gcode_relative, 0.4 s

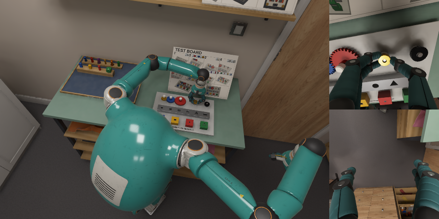R 271 -555 1013, 0 0 -100, 89 46 0, 126, tips 0 -75 146, 12 74 147, -12 74 147. L 520 -20 844, -1 -1 -100, 27 -96 0, 17, tips 0 20 145, 12 -14 146, -12 -14 146. Base. Camera -279 -306 1824, 50 33 -80, 60 -80 5

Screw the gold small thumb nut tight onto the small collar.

T2 G91 G1 X0.5 Y0.2 Z0.3 A0.0 B-0.4 C-45.5 S2.5
